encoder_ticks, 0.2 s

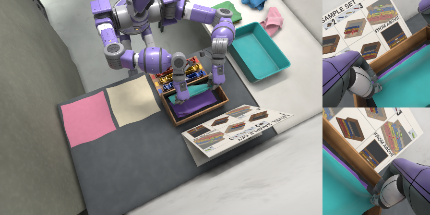R joints 145 4 -91 72 62 -86 57, 658 55 106, 10 -24 -96, 99 13 7, 0, tips 14 37 125, 17 50 125, 7 45 63, -10 43 55. L joints 129 61 -70 101 73 -73 42, 624 252 96, 6 -14 -99, -100 1 -6, 0, tips 17 -46 122, 17 -60 124, 7 -45 63, -10 -43 56. Torso joints 208. Base. Camera 916 -158 933, -29 13 -95, 31 95 4
3696,2088,1017,2870,2759,1065,2694,0,14,37,125,17,50,125,7,45,63,-10,43,55,3517,2737,1248,3197,2879,1213,2530,0,17,-46,122,17,-60,124,7,-45,63,-10,-43,56,208,0,0,2048

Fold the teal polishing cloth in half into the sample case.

3681,2068,1014,2813,2757,1081,2668,0,18,61,115,22,27,113,7,45,63,-10,43,56,3504,2719,1244,3159,2878,1230,2505,0,19,-69,110,20,-35,113,7,-45,63,-10,-43,56,208,0,0,2048
